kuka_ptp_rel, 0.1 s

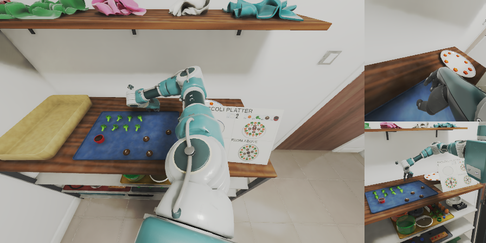R joints 71 80 -95 83 52 -86 152, 413 -633 79, 22 -22 -95, -68 -74 1, 25, tips 15 19 124, 15 75 126, 6 43 74, -9 40 66, -21 39 60. Torso joints 782. Base. Head -76 48. Camera 71 -84 642, 16 -65 -75, -97 -24 0

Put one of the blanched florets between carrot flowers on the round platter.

PTP_REL {A1 1.65, A2 -2.90, A3 -1.62, A4 -1.07, A5 -0.26, A6 -0.78, A7 2.07}
GRIP(24.5)
SET_torso({t1 -2.8})
